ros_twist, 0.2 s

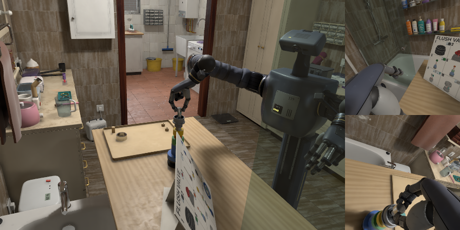R 600 -203 287, 2 6 -100, 73 -69 -3, 15, tips 15 32 124, 23 63 125, 6 60 125, -11 42 56, -22 42 51. L 529 342 292, 41 -26 -88, -83 -51 -23, 96, tips 15 13 123, 24 -105 124, 6 -106 125, -10 -40 66, -21 -39 59. Base. Camera 1275 635 727, -55 -73 -40, -81 59 4

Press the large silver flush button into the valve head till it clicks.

right_twist: {linear: {x: -0.003, y: 0.006, z: 0.002}, angular: {x: 0.06, y: -0.06, z: 0.00}}
right_gripper: {position: 0.000}
right_thumb: {thumb_x: 0.000, thumb_y: 0.000, thumb_z: 0.000}
right_index: {index_x: 0.000, index_y: 0.000, index_z: 0.000}
right_middle: {middle_x: 0.000, middle_y: 0.000, middle_z: 0.000}
right_ring: {ring_x: 0.000, ring_y: 0.000, ring_z: 0.000}
right_little: {little_x: 0.000, little_y: 0.000, little_z: 0.000}
left_twist: {linear: {x: 0.000, y: 0.000, z: 0.000}, angular: {x: 0.00, y: 0.00, z: 0.00}}
left_gripper: {position: 0.096}
left_thumb: {thumb_x: 0.000, thumb_y: 0.000, thumb_z: 0.000}
left_index: {index_x: 0.000, index_y: 0.000, index_z: 0.000}
left_middle: {middle_x: 0.000, middle_y: 0.000, middle_z: 0.000}
left_ring: {ring_x: 0.000, ring_y: 0.000, ring_z: 0.000}
left_little: {little_x: 0.000, little_y: 0.000, little_z: 0.000}
cmd_vel: {linear: {x: 0.000, y: 0.000}, angular: {z: 0.00}}
